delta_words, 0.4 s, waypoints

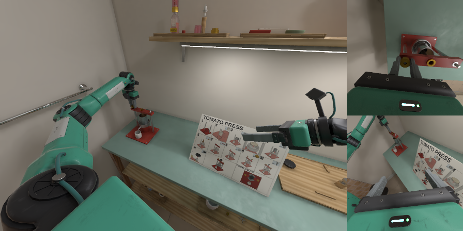R 269 272 279, -60 58 56, 78 25 57, 110. L -298 442 735, 0 100 0, 87 0 -50, 27. Base. Camera 657, 0 58 81, 100 0 0

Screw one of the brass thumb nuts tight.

R right 0 tipaway 0 L left 1 cw 53 close 11 B500500500
